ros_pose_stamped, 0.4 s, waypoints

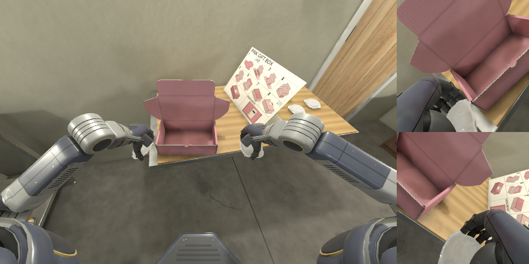R 430 -185 915, 0 0 -100, 98 19 0, 69, tips 15 5 124, 21 89 126, 4 89 125, -13 86 121, -27 86 109. L 428 195 914, 0 0 -100, -99 17 0, 70, tips 15 -4 124, 21 -88 125, 4 -90 125, -13 -86 122, -27 -85 109. Base. Head 0 49. Camera 111 2 1366, 66 0 -75, 0 -100 0
right_pose: {position: {x: 0.4301, y: -0.1846, z: 0.9153}, orientation: {x: 0.638, y: 0.770, z: 0.001, w: 0.002}}
right_gripper: {position: 0.0687}
right_thumb: {thumb_x: 0.0153, thumb_y: 0.0052, thumb_z: 0.1243}
right_index: {index_x: 0.0208, index_y: 0.0889, index_z: 0.1257}
right_middle: {middle_x: 0.0040, middle_y: 0.0888, middle_z: 0.1255}
right_ring: {ring_x: -0.0128, ring_y: 0.0855, ring_z: 0.1213}
right_little: {little_x: -0.0274, little_y: 0.0859, little_z: 0.1091}
left_pose: {position: {x: 0.4280, y: 0.1948, z: 0.9138}, orientation: {x: 0.643, y: -0.766, z: -0.001, w: 0.002}}
left_gripper: {position: 0.0700}
left_thumb: {thumb_x: 0.0154, thumb_y: -0.0036, thumb_z: 0.1244}
left_index: {index_x: 0.0212, index_y: -0.0877, index_z: 0.1253}
left_middle: {middle_x: 0.0038, middle_y: -0.0895, middle_z: 0.1254}
left_ring: {ring_x: -0.0130, ring_y: -0.0858, ring_z: 0.1219}
left_little: {little_x: -0.0269, little_y: -0.0855, little_z: 0.1092}
base: {forward: 0.0000, left: 0.0000, turn_left: 0.000}
head: {pan: -0.001, tilt: 0.852}

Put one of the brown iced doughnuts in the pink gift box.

right_pose: {position: {x: 0.4300, y: -0.1847, z: 0.9155}, orientation: {x: 0.638, y: 0.770, z: 0.001, w: 0.002}}
right_gripper: {position: 0.0658}
right_thumb: {thumb_x: 0.0151, thumb_y: 0.0072, thumb_z: 0.1244}
right_index: {index_x: 0.0208, index_y: 0.0883, index_z: 0.1258}
right_middle: {middle_x: 0.0039, middle_y: 0.0889, middle_z: 0.1255}
right_ring: {ring_x: -0.0127, ring_y: 0.0850, ring_z: 0.1212}
left_pose: {position: {x: 0.4278, y: 0.1947, z: 0.9141}, orientation: {x: 0.643, y: -0.766, z: -0.001, w: 0.000}}
left_gripper: {position: 0.0671}
left_thumb: {thumb_x: 0.0147, thumb_y: -0.0061, thumb_z: 0.1247}
left_index: {index_x: 0.0211, index_y: -0.0878, index_z: 0.1253}
left_middle: {middle_x: 0.0038, middle_y: -0.0896, middle_z: 0.1253}
left_ring: {ring_x: -0.0126, ring_y: -0.0840, ring_z: 0.1217}
left_little: {little_x: -0.0271, little_y: -0.0860, little_z: 0.1092}
base: {forward: -0.0067, left: 0.0434, turn_left: -0.008}
